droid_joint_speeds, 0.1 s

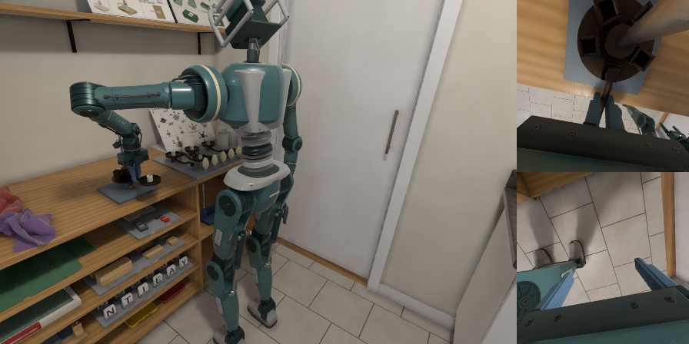R joints 1 27 -83 35 -156 10 60, 83 -329 482, 0 0 -100, 0 -100 0, 110. L joints 90 63 -123 109 -103 58 -126, 383 316 893, 0 0 -100, 8 -100 0, 10. Torso joints 499. Base. Camera -704 787 1421, 60 -69 -41, -74 -67 5

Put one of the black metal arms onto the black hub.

[0.00, 0.00, 0.00, 0.00, 0.00, 0.00, 0.00, 0.00, -0.02, -0.03, 0.00, -0.01, -0.05, -0.02, 0.09, 0.77, 0.000, 0.000, 0.000, 0.00]
